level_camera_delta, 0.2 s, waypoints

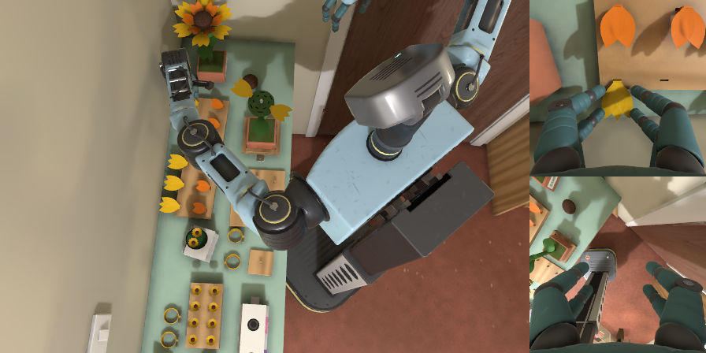R 206 931 725, -1 100 1, 79 0 61, 74, tips 19 -45 131, 19 45 131, -19 45 131, -19 -45 131. L -235 1245 638, -1 100 -1, -12 -1 -99, 32, tips 19 25 130, 19 -24 131, -19 -26 131, -19 26 131. Base. Camera 1284, 0 95 30, 100 0 0

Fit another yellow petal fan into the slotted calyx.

R500501499499499499501t500499500i500501500m500501500r500499500 L500470500500501500501t500500501i500500499m500502500r500499500 B500500500
